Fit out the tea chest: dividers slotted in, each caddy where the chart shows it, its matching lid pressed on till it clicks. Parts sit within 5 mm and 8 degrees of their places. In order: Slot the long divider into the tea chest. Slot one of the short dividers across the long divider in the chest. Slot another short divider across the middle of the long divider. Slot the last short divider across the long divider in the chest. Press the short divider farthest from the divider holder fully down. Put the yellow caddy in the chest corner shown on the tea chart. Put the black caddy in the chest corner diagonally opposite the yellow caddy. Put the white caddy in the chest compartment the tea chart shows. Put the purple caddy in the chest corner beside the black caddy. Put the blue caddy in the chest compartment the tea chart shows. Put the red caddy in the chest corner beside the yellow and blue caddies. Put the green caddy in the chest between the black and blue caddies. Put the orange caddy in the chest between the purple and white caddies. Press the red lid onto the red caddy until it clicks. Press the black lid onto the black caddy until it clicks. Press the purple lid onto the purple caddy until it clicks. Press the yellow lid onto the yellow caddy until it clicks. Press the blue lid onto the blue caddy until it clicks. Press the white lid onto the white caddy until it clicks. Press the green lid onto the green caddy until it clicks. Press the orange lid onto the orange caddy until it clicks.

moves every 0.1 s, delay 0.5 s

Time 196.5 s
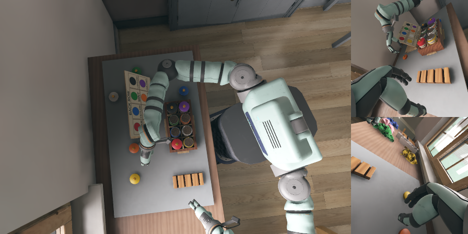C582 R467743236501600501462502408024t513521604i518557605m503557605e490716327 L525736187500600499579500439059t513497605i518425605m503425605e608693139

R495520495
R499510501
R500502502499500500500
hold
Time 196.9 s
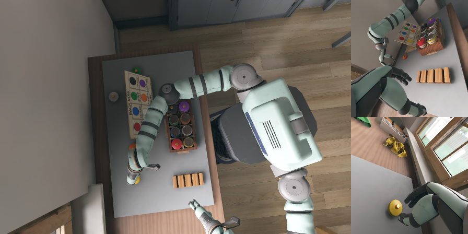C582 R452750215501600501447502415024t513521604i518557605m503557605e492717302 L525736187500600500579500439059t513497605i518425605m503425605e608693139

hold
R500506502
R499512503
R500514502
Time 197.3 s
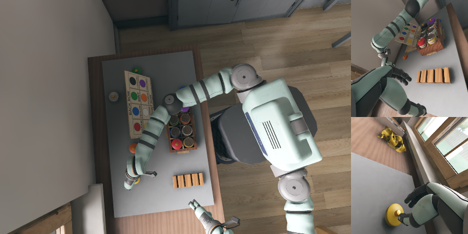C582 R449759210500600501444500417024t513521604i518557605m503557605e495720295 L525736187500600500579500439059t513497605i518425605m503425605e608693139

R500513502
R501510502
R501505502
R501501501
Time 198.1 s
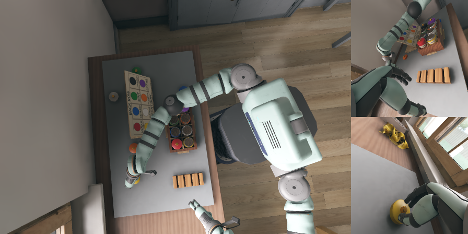C582 R448767210500600500444500417024t513521604i518557605m503557605e496724295 L525736187500600500579500439059t513497605i518425605m503425605e608693139

R501498502
R502498503
R502498503
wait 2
Rt500503500i500497500m500498500
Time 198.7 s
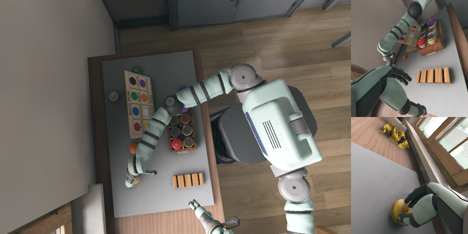C582 R448767210500600500444500417024t513521604i518557605m503557605e496724295 L525736187500600500579500439059t513497605i518425605m503425605e608693139

Rt500505500i500495500m500496500
hold
Rt500504500i500495500m500496500
Rt500504500i500495500m500496500
Rt500504500i500495500m500496500
Rt500504500i500495500m500496500
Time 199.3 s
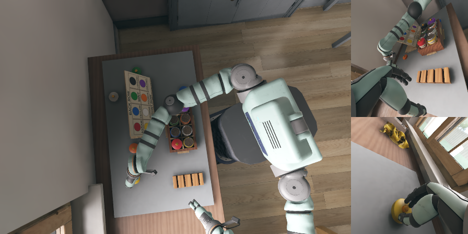C582 R448767211500600500444500417022t513522604i518556605m503557605e496725295 L525736187500600500579500439059t513497605i518425605m503425605e608693139

Rt500502500i499494500m500496500
Rt500499500i499500499m500496500
Rm500495500
Rt501505499i500496499m501500500
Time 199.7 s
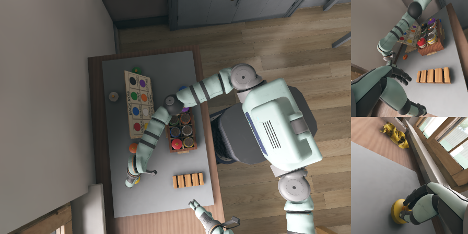C582 R448767211500600500444500417011t513527604i518550605m503552605e496725295 L525736187500600500579500439059t513497605i518425605m503425605e608693139

Rt501510497i500493498m500500499
R501496502i500493499m500501499
R503486503500499500500i499493498m500499499
R508474506500497500500m500498499
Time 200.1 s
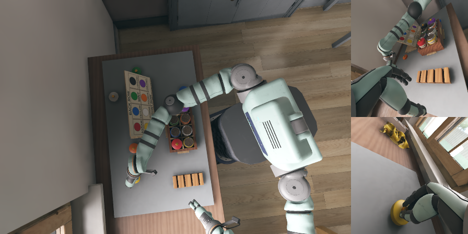C582 R448767211500600500444500417008t512527605i518548606m503548605e496725295 L525736187500600500579500439059t513497605i518425605m503425605e608693139

R519465513499494500500
R529462521499490500500t501508498i500492497m500497499
R537464526500487500500t501509498
R542468529501484499500t501511497i499491497
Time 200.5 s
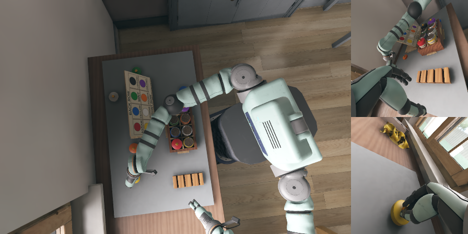C582 R448766211500600500444500417006t513529604i518547606m503549605e496724295 L525736187500600500579500439059t513497605i518425605m503425605e608693139

R545473531501482499500i499492497m501497499
R546476531500481499500
R547478532500480499500t502511496
R547480533501480499500
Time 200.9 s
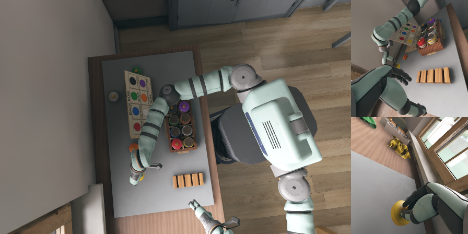C582 R458752217499600499454499411006t512529604i518546606m503548605e492721305 L525736187500600500579500439059t513497605i518425605m503425605e608693139

R548482533501481499500
R549485533501482498500
R548489532501484498500
R545492531501487499500
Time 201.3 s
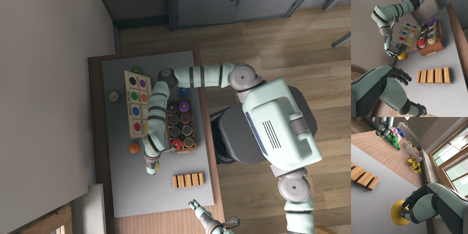C582 R477741230499600499479499402005t512529604i518546606m504548605e490718322 L525736187500600500579500439059t513497605i518425605m503425605e608693139

R539498527501491499500
R531504521500495499500
R519510512
R508514505t503511497i499492497m500496498
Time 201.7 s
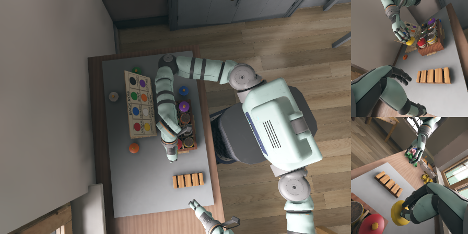C582 R498734245499600500507500400005t512529604i518546606m504549605e491714335 L525736187500600500579500439059t513497605i518425605m503425605e608693139

R503509502501499499500
R502502501
hold
hold
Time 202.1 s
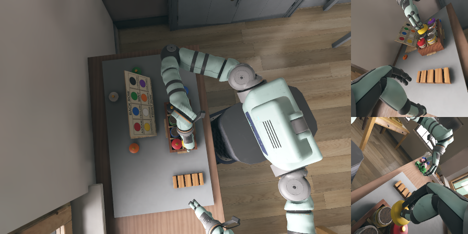C582 R513735255499600499518500402005t512529604i518546606m504549605e493713345 L525736187500600500579500439059t513497605i518425605m503425605e608693139

hold
hold
R500499500
hold
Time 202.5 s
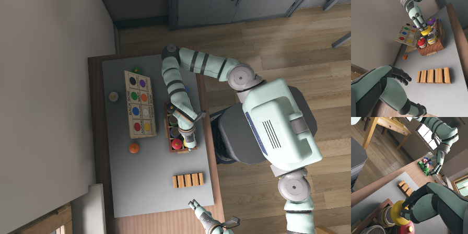C582 R514738256500600500519500402005t513529604i518546606m504548605e494715347 L525736187500600500579500439059t513497605i518425605m503425605e608693139

hold
R501499500
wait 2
R500505501497500497500
R500512501495500495500i499491496
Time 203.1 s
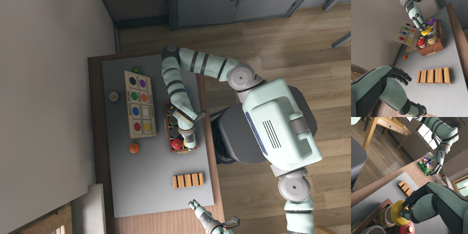C582 R514738256500600500519500402005t513529604i518546606m504548605e494715346 L525736187500600500579500439059t513497605i518425605m503425605e608693139

R500515501496500497500
R501515501
R501511501
R501507501
R501506501e501510499
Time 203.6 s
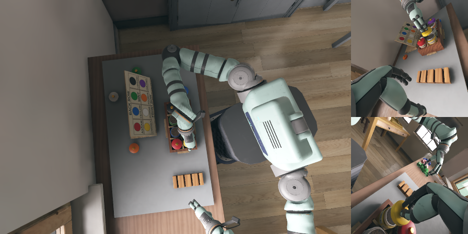C582 R514740255503600498519497402005t513529604i518546606m504548605e494717347 L525736187500600500579500439059t513497605i518425605m503425605e608693139

R501506501
R501506500t504511497
R501506500
R501508501
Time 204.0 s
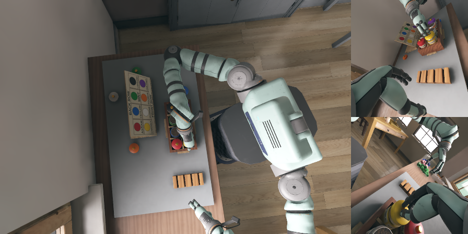C582 R514747255505600495519494402005t513529605i519545605m504548605e496723349 L525736187500600500579500439059t513497605i518425605m503425605e608693139

R500509500t501511496i498493497m500497499
R500510500
hold
hold
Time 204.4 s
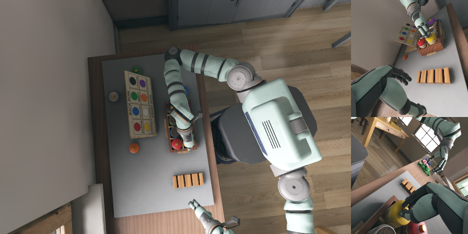C582 R514749255505600495519494402005t513529605i519545605m504548605e497726349 L525736187500600500579500439059t513497605i518425605m503425605e608693139

hold
hold
R500506500t501508498i500493498m500497499
R500503500t500503500i500498500m500499500
R500501500t500499500i500501500m500501500
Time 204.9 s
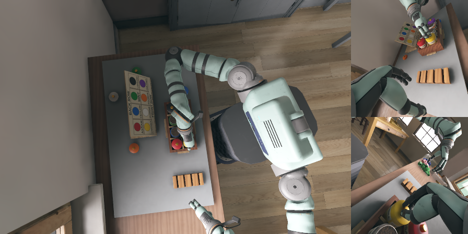C582 R514749256504600495519495402005t513530604i518546605m504548605e497726349 L525736187500600500579500439059t513497605i518425605m503425605e607694139

R500500501t500499500i499502500m500502500
R500499501t500498500i499502500m500502500
R501497501t500497500i500502500m500503500
R501488502t500493500i500507499m500506500
R500478506500499500500t500492500i500511499m500507500
